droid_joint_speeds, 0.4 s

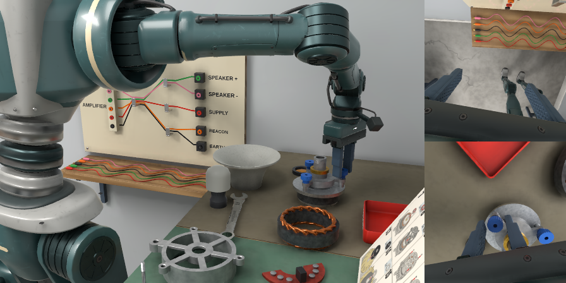R joints 96 68 -122 78 -82 64 115, 458 -493 84, 0 -1 -100, -96 29 -1, 33. L joints 73 -24 60 101 103 115 110, 443 372 251, 0 0 -100, 0 -100 0, 110. Torso joints 499. Base. Camera -543 -737 481, 81 49 -31, 51 -86 -2

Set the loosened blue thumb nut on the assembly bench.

[0.04, 0.00, -0.05, 0.00, 0.02, -0.02, 0.60, 0.80, 0.00, 0.00, 0.00, 0.00, 0.00, 0.00, 0.00, 0.00, 0.000, 0.000, 0.000, 0.000]
